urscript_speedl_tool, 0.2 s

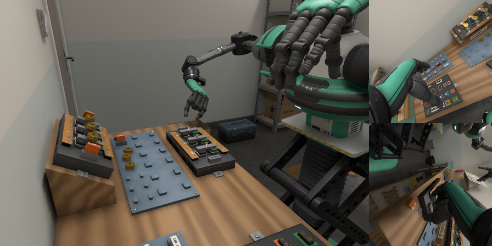R 28 321 868, -39 82 -42, 71 -2 -70, 26, tips 15 19 124, 15 76 125, 6 44 74, -10 40 66, -22 39 60. L 181 68 356, 0 100 0, 92 0 39, 96, tips 15 12 123, 21 -106 124, 4 -106 125, -13 -107 122, -28 -104 102. Base. Camera 387, 0 38 93, 100 0 0

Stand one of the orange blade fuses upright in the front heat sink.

speedl(in_tool([0.071, -0.010, 0.066, 0.01, -0.07, -0.07]), a=5) # right
rq_move(187) # right
set_thumb([0.000, -0.007, 0.000]) # right
set_index([0.000, -0.013, 0.000]) # right
set_middle([0.000, 0.000, 0.000]) # right
set_ring([0.000, 0.000, 0.000]) # right
set_little([0.000, 0.000, 0.000]) # right
speedl(in_tool([0.000, 0.000, 0.000, 0.00, 0.00, 0.00]), a=5) # left
rq_move(0) # left
set_thumb([0.000, 0.000, 0.000]) # left
set_index([0.000, 0.000, 0.000]) # left
set_middle([0.000, 0.000, 0.000]) # left
set_ring([0.000, 0.000, 0.000]) # left
set_little([0.000, 0.000, 0.000]) # left
set_base([0.000, 0.000, 0.00])
